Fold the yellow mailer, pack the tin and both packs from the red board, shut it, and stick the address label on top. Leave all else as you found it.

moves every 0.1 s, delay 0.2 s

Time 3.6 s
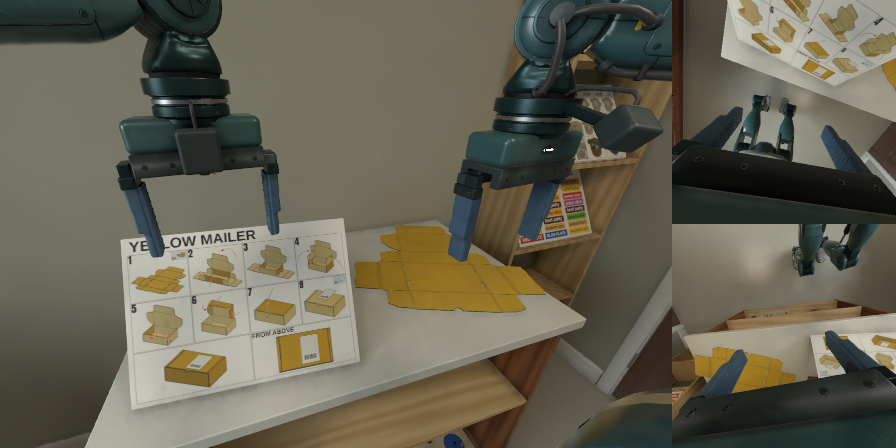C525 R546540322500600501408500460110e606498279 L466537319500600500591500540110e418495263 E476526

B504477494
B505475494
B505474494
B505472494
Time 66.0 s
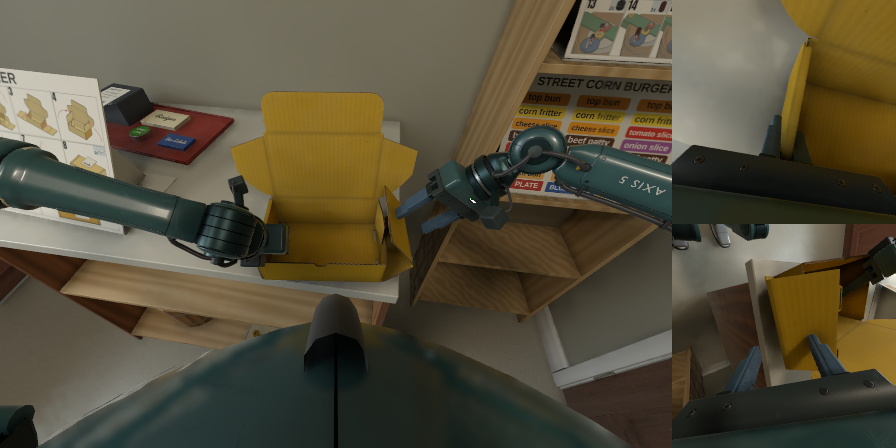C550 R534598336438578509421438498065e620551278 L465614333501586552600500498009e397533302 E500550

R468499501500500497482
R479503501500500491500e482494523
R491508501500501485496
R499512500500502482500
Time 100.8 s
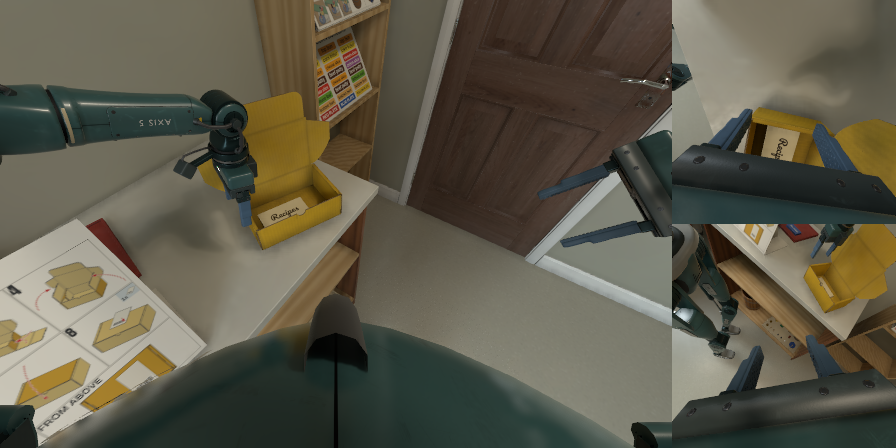C550 R574571314429569513476459588060e633535235 L442612353486599491446500584085e405532306 E500550

L450498482500497500500
L448498491499496501500
L446498499499496501500
L446498504500496500497e485499483
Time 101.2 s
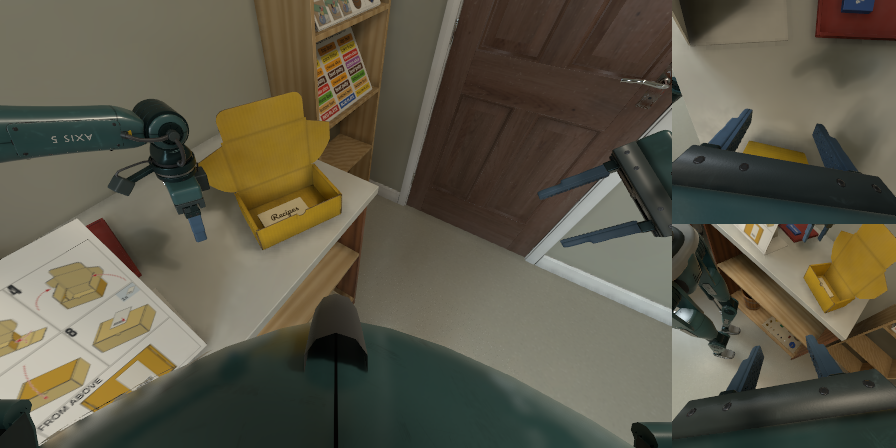C550 R574571314429569513476459588060e633535235 L421611343486599491443500582085e387530293 E500550

L446499504500496500497
L447500501500495500500
L448503493500495500500
L450505484500495501500
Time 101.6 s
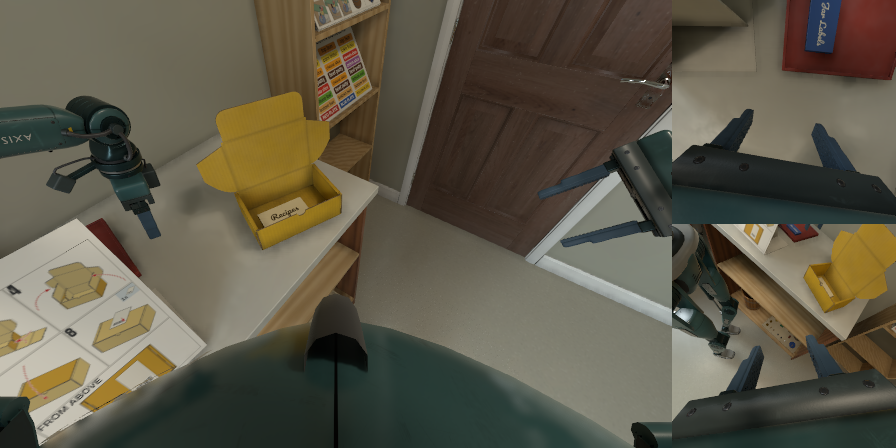C550 R574571314429569513476459588060e633535235 L400610344487599490439500579082e380530285 E500550

L452507477500495501500
L455508472500495500500
L457509470500495500500
L459509471500495501500
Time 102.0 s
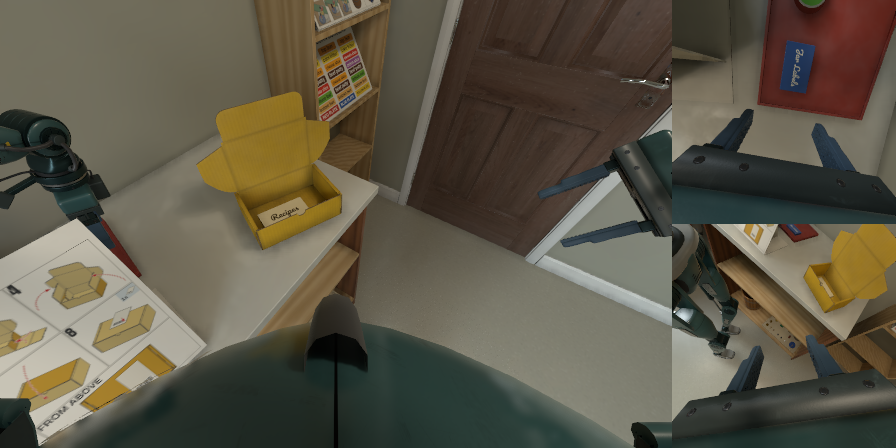C550 R574570314429569513476459588060e633535235 L378612338487598488433500574082e373533274 E500550

L473506481
L491503493500499500500
L500500500
hold
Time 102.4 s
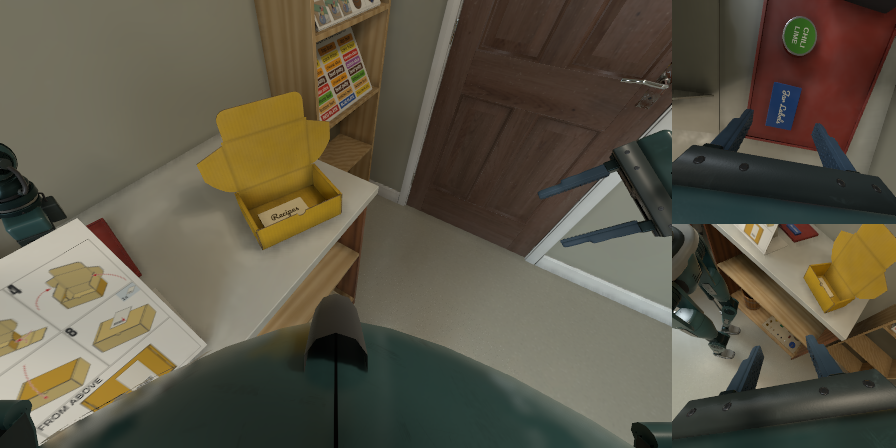C550 R574570314429569513476459588060e633535235 L362615327488599488428500569082e368535263 E500550

hold
hold
L499518499
L497535498e503506510
L497540497e505507513
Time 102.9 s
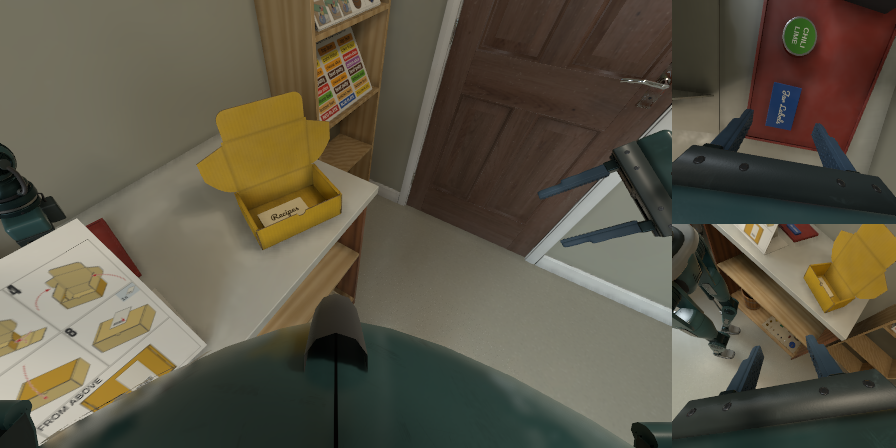C550 R574570314429569513476459588060e633535235 L362615326488599488428500569082e368535263 E500550

L497537497
L498529498
L499519499
L500508500
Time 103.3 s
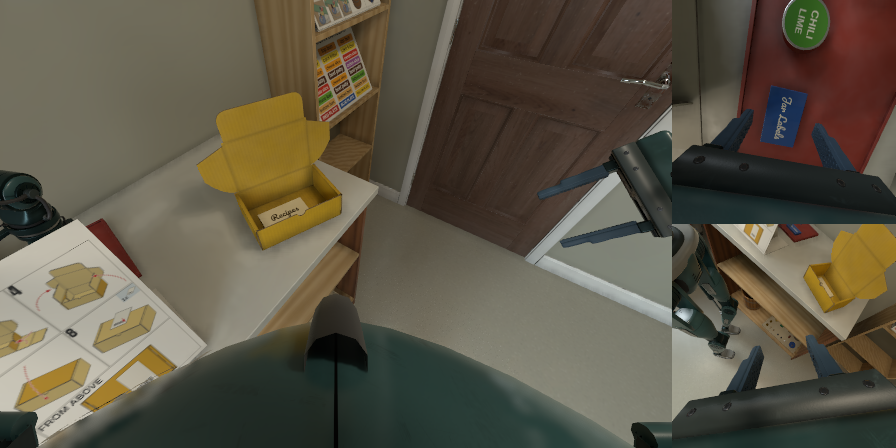C550 R574571314429569513476459588060e633535235 L361632325488598487428500570082e370539268 E500550

L500502500
hold
L500501500500500500460
L500501500500500500460
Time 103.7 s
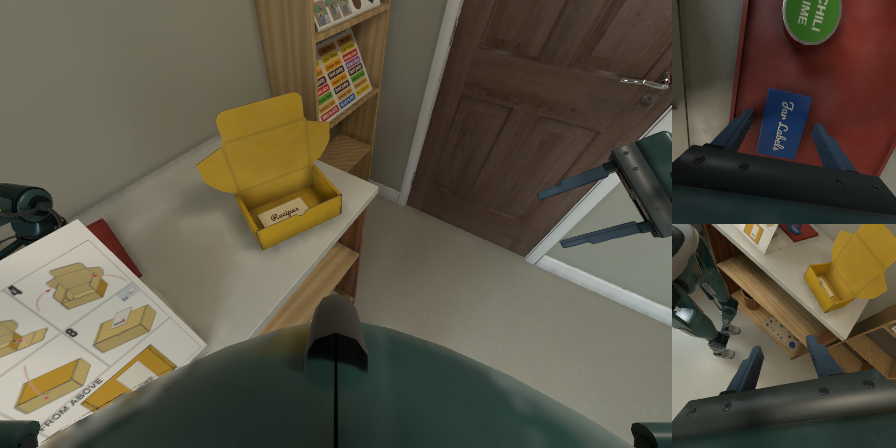C550 R574571314429569513476459588060e633535235 L360636325488599487428500569082e370540269 E500550

L500501500500500500460
L500501500500500500460
L501501500500500500460
L500501500500500500460
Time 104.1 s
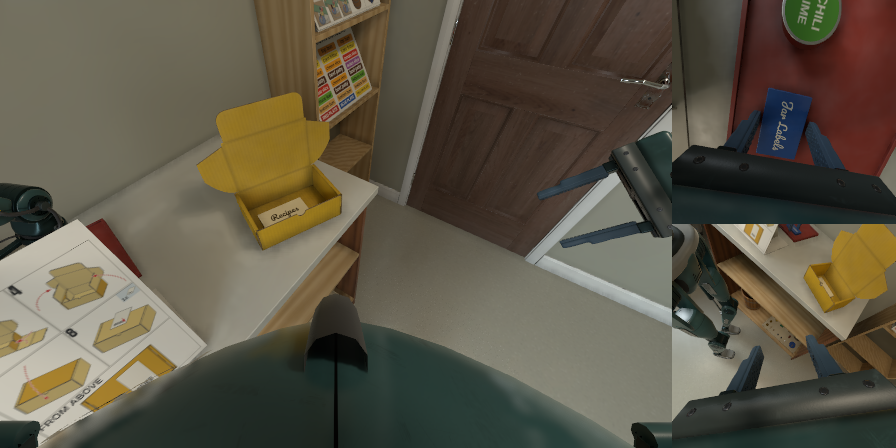C550 R574571314429569513476459588060e633535235 L360636325488599487428500569059e370540269 E500550

L500501500500500500490
L500501500500500500490
L500501500500500500490
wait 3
L500496500
L500486500
L500471500
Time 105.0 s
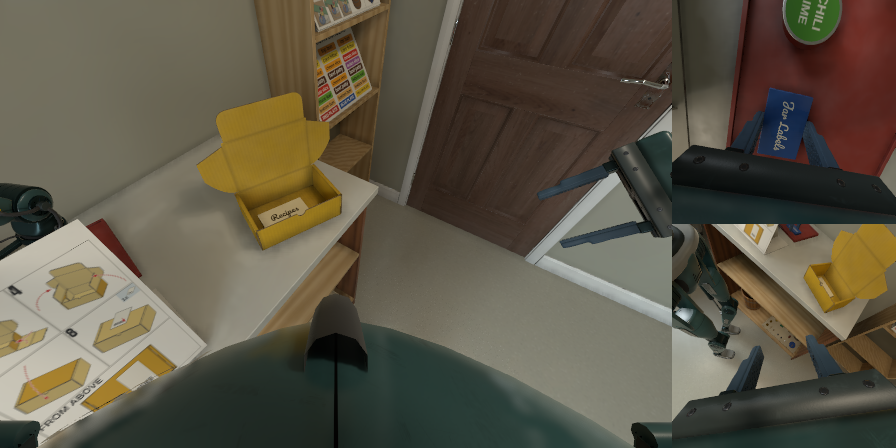C550 R574571314429569513476459588060e633535235 L360636325488599487428501569054e370540269 E500550

L500458500
L506454503500501500500
L515457510500502500500
L525468518499503500500
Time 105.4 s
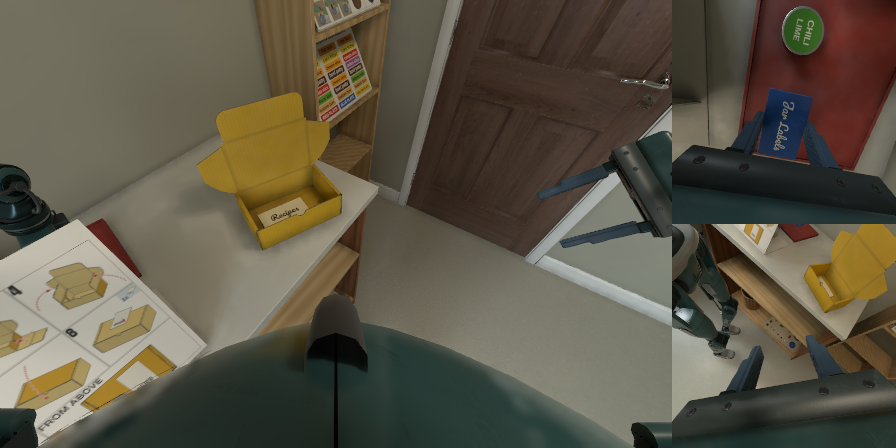C550 R574571314429569513476459588060e633535235 L361622325488599488428500570054e368537264 E500550

L534482526499504500500e511490526
L539493529500504500500
L541496530500504500500
L544499525500504500500
